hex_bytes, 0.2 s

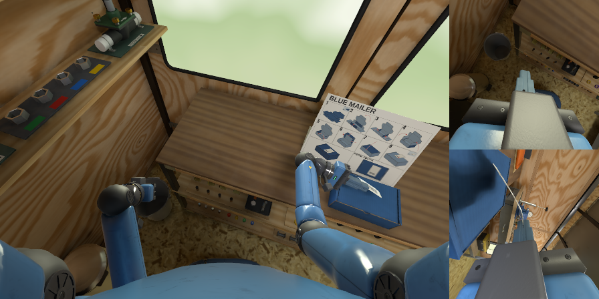R 511 699 307, 89 7 -44, 26 -89 38, 0. L -266 678 290, 0 86 50, 100 0 -1, 0. Base. Head 0 56. Camera 860, 0 83 56, 100 0 0

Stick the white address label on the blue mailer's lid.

83B76080B800800800FFF800800800800800800FFE800800800800800
